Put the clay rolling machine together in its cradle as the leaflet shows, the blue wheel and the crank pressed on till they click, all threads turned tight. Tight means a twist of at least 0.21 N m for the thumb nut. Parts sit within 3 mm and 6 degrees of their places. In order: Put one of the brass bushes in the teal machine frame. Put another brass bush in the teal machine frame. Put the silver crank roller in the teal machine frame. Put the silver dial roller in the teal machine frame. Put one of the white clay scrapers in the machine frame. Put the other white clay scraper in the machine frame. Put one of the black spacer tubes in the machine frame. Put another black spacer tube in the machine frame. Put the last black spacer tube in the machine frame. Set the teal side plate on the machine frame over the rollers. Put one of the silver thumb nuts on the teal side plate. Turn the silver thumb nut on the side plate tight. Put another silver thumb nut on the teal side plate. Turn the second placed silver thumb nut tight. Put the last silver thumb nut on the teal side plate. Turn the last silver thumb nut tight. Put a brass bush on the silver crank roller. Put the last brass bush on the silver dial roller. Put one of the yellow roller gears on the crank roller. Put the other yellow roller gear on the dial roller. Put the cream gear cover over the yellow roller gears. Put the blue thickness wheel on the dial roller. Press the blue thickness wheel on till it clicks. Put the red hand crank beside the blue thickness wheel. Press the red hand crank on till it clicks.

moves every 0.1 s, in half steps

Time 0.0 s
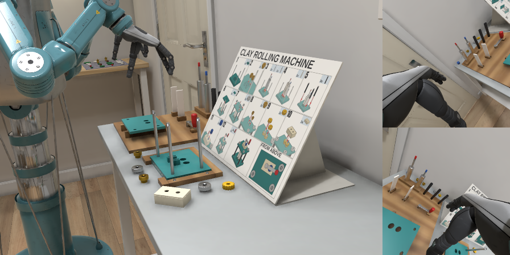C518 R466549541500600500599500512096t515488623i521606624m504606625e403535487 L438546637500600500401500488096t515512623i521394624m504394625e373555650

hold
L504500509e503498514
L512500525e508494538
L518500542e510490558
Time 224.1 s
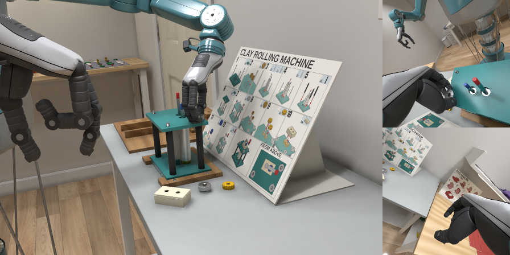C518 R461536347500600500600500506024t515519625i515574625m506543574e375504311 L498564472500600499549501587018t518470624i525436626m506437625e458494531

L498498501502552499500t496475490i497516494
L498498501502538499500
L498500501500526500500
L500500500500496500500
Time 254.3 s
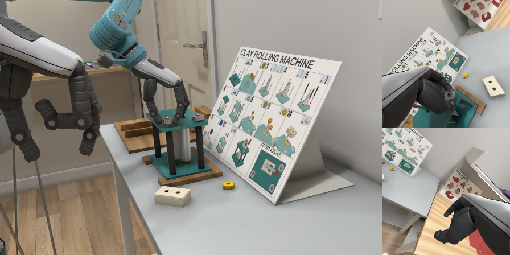C518 R461536347500600500600500506024t515519625i515574625m506543574e375505311 L481563466500600500400500509021t515471624i524435625m506436625e456490536

L498500501498594501500t501487497
L498500501498594501500e466466552
L497502499501592502500t501486496i499509498m500507498
L497502499501590502500t501485495i499510497m500508497e497446503
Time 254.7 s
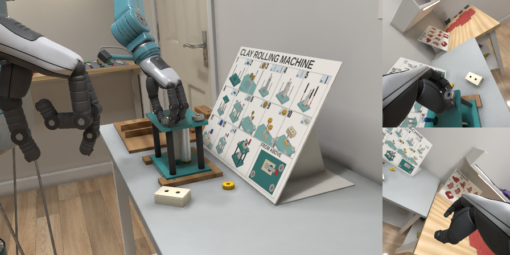C518 R461536347500600500600500506024t515519625i515574625m506543574e375505311 L481563467500600501430499571020t515471624i524435626m506436625e450482546

L497500499498562501500t501484495i498511497
L500500500
hold
hold
L497498499t501490497i499506498m500505498
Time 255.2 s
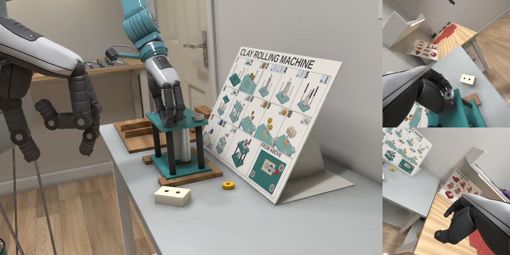C518 R461536347500600500600500506024t515519625i515574625m506543574e375504311 L481563467500600500444500583020t515471624i524435626m506436625e450476546

L497496499501494502500t500498500i500501500m500501500
L496498500501460502500t500501500i500499500m500499500
L497498499500420500500t500501500i500499500m500499500
L500498500499396498500t500502500i500498500m500499500
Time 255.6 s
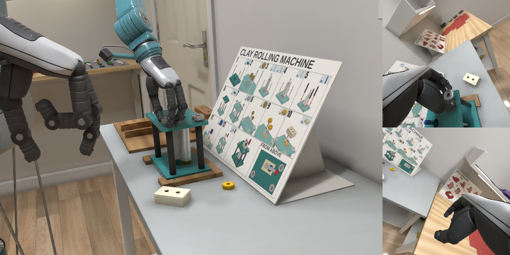C518 R461536347500600500600500506024t515519625i515574625m506543574e375504311 L480563466499600500423499564024t515472624i524433626m506433626e449483547

L503498501499390498500t500503500i500497500m500499499
L502498499500390500500t500505500i500495500m500496499e541540428
L501498497502390499500
L501500497501390497500t501503500i500498499e542528404
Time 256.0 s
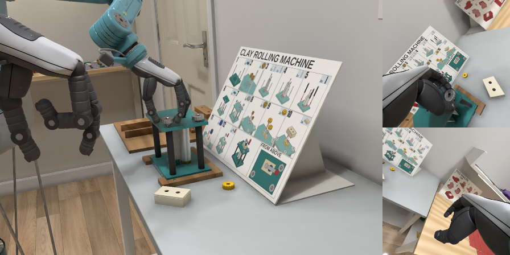C518 R461536347500600500600500506024t515519625i515574625m506543574e375505311 L481563466499600499401499488032t514476624i524428626m506429625e456492534

L500500500501390497500
L500500500502392499500e523530414
L499504498503396501500e520510419
L499502498502432499500e513494446
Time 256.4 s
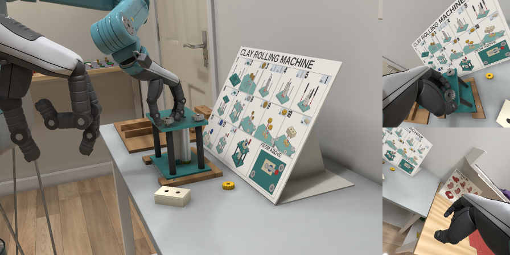C518 R461536347500600500600500506024t515519625i515574625m506543574e375505311 L481563466500600499432499427034t515477624i524428625m506428625e462497516

L500498500502474499500
hold
L500500500
Lt500498500i500501500m500502500
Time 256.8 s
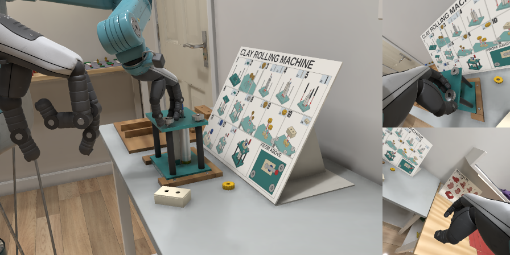C518 R461536347500600500600500506024t515519625i515574625m506543574e375504311 L481563466500600500449500414034t515477624i524428625m506428625e462496513

Lt500495500i500504500m500505500
L500500500500502500500
L500500500499504498500t500496500i500503500m500505500
L502500499499504498500t500497500i500503500m500505500
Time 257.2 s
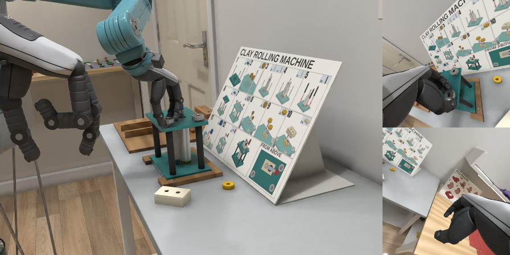C518 R461536347500600500600500506024t515519625i515574625m506543574e375504311 L481563466500600500447500415025t515473624i524432625m506434625e462496513

L500500500500510500500t500497500i500503500m500505500
L500500500500522500500t500502500i500504500m500499500
L500502500500552500500t500499500i499500500m500502499
L500502500500584500500t500491498i499502499m500505498e493468554
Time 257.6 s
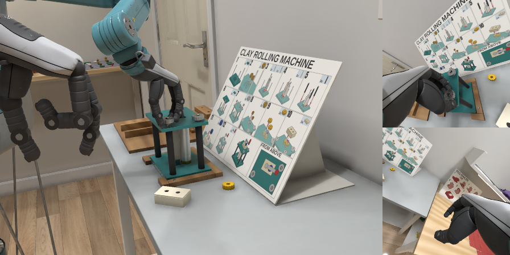C518 R461536347500600500600500506024t515519625i515574625m506543574e375504311 L481563466501600500437500423024t515473624i524434625m506435626e462495517

L501500502500598500500t501485496i499505498m500508497
L500498500498600501500t501482495i499507498m500509497e478462577
L500498500498600501500
L500498500500602500500e463468581
